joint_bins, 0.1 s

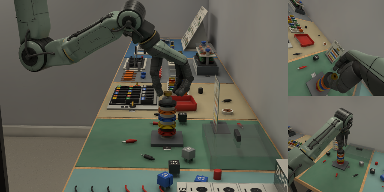R joints 27 -1 120 24 -90 -37, 502 -107 166, 0 0 -100, 96 27 0, 34, tips 21 29 149, 28 83 150, 5 83 150, -16 83 146. Torso joints 821. Camera 320 -1326 515, 8 95 -29, 100 -9 0

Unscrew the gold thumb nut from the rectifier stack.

129 128 128 128 128 127 76 128 128 128 128 128 128 128 128 128 128 128 128 128
